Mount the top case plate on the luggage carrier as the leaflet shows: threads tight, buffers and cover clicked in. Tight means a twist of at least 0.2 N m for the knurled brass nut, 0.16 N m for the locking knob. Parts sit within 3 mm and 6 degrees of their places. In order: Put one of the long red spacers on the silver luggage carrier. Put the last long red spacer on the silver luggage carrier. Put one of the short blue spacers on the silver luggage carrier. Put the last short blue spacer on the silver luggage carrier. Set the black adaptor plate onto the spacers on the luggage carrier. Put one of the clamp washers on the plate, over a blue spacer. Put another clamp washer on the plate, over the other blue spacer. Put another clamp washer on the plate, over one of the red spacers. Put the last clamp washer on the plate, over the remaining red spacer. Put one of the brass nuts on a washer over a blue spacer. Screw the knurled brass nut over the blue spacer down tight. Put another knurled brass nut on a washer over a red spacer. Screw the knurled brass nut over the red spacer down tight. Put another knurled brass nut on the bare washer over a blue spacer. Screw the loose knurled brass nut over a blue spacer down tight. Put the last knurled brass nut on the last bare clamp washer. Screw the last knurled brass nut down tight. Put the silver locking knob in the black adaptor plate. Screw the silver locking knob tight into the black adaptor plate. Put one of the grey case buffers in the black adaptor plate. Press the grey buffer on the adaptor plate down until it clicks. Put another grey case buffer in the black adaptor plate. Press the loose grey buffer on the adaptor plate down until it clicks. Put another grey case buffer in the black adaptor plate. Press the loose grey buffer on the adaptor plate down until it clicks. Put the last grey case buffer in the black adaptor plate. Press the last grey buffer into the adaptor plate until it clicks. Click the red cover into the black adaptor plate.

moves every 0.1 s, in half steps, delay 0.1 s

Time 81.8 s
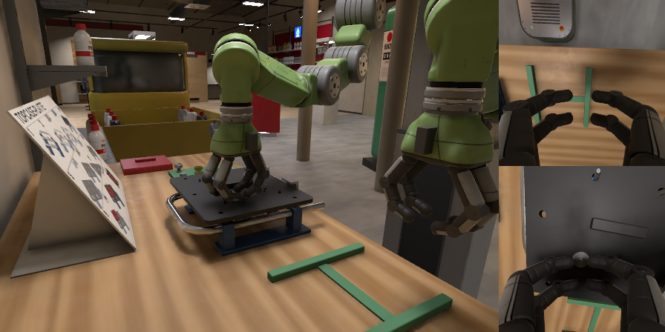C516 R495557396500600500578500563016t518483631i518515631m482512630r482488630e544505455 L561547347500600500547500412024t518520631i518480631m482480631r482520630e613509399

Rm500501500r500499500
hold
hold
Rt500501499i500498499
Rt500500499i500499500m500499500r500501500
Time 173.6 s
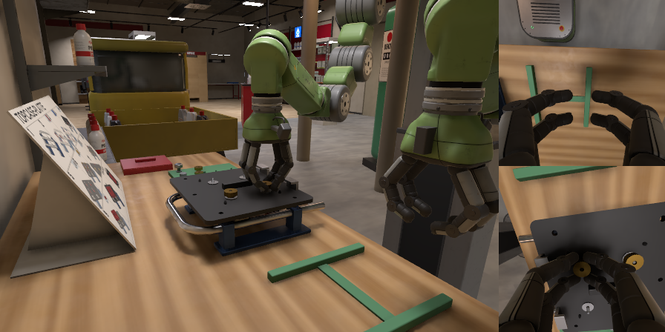C516 R510554408500600500409500459009t518487646i518512646m482512646r482488646e554517465 L561547347500600500547500412024t518520631i518480631m482480631r482520630e613509399

R500500502500390500500t500499500i500502501m500502500r500498501
R500500502500386500500t500501500i500499500m500499500r500501500
R500498502498386500500i500497500r500502500
R502498504500386500500
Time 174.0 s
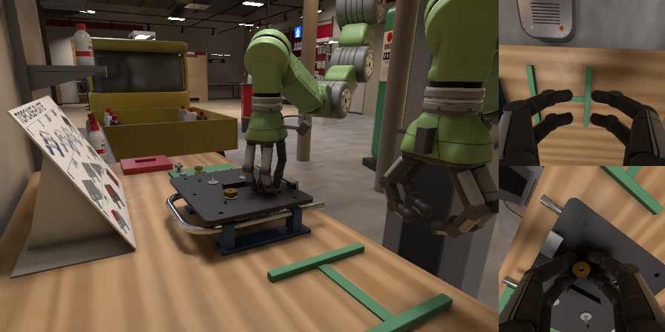C516 R510554408500600500474500403014t518485647i518515647m482515647r482484647e555514466 L561547347500600500547500412024t518520631i518480631m482480631r482520630e613509399

R502498504500386500500
R502500502500386500500
R502500502500386500500
R502498502500386500500
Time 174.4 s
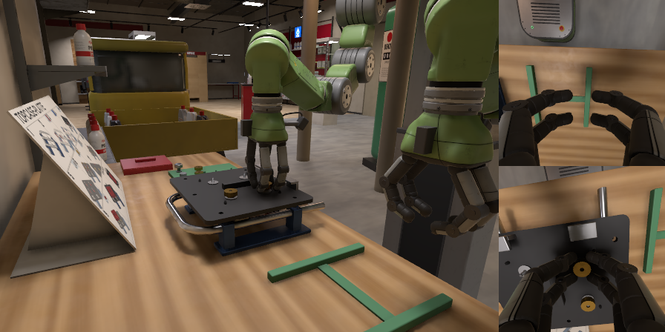C516 R510554408500600500554500416013t518486647i518514647m482515647r482485647e556512467 L561547347500600500547500412024t518520631i518480631m482480631r482520630e613509399

R502498502500386500500
R500498502500388500500
R500498502500388500500
R502498502500386500500
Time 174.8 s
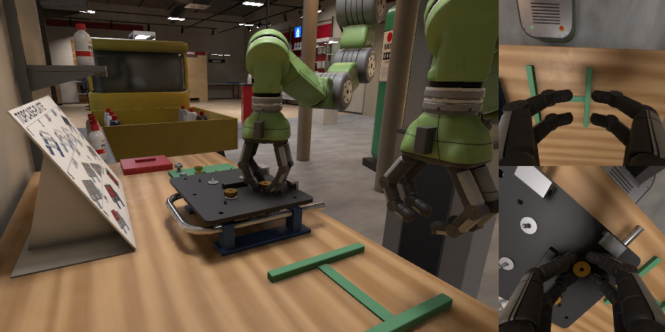C516 R510554408500600500598500482013t518486647i518514647m482515647r482485647e556508467 L561547347500600500547500412024t518520631i518480631m482480631r482520630e613509399

R502498502500386500500
R502500502500386500500
R502500502500386500500
R500498502498386500500
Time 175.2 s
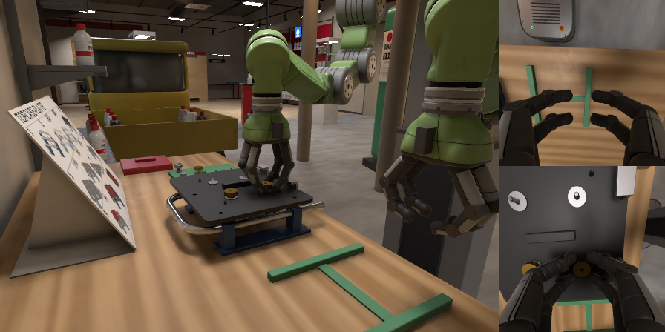C516 R510554408500600501580500560013t518486647i518514647m482514647r482485647e556505468 L561547347500600500547500412024t518520631i518480631m482480631r482520630e613509399

R502498502498386500500
R502498504500386500500
R502498502500386502500
R500498502500386500500
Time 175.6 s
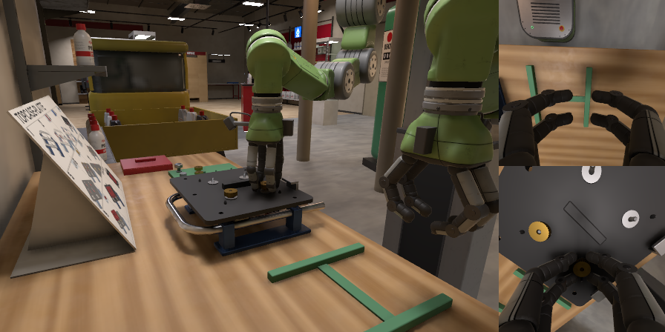C516 R510554408500600500520500598013t518486647i518514647m482515647r482485647e557503468 L561547347500600500547500412024t518520631i518480631m482480631r482520630e613509399

R502498502500386500500
R500498502500386500500
R502500502500386500500
R502498502500394500500
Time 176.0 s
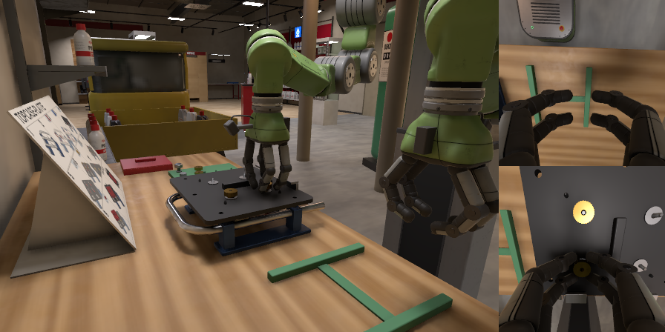C516 R510554408500600501441499581013t518486647i518514647m482515647r482485647e557499469 L561547347500600500547500412024t518520631i518480631m482480631r482520630e613509399

R502498504498432500500e500476502 Le498502498
hold
hold
R500500502500500500500
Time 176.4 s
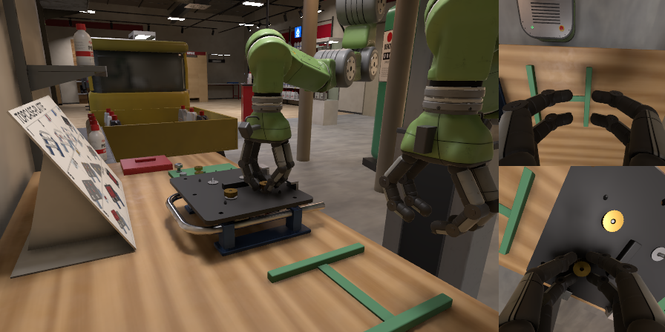C516 R510554408500600500414500551013t518486647i518514647m482515647r482485647e557495469 L561547347500600500547500412024t518520631i518480631m482480631r482520630e613509399

hold
hold
R502498502500504500500t500503500i500496500m500496500r500504500
R502498502500508500500t500506500i500494500m500494500r500506500
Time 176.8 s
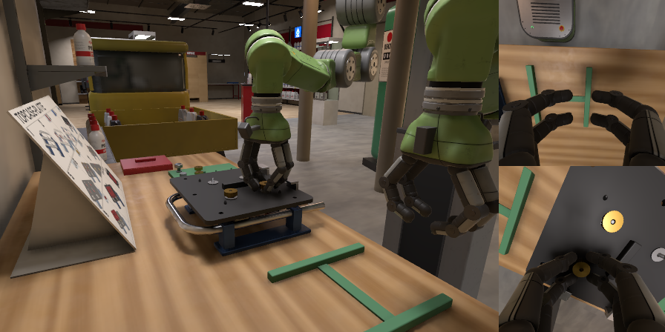C516 R510554408500600500414500551013t518486647i518514647m482515647r482485647e557495469 L561547347500600500547500412024t518520631i518480631m482480631r482520630e613509399

R502498502500510500500i500494500m500494500r500506500
R502498502500520500500t500506499i500494499m500494499r500506499
R502498502500558500500t500506499i500494499m500494499r500506499
R502500502500596502500t500505498i500493497m500493497r500507497
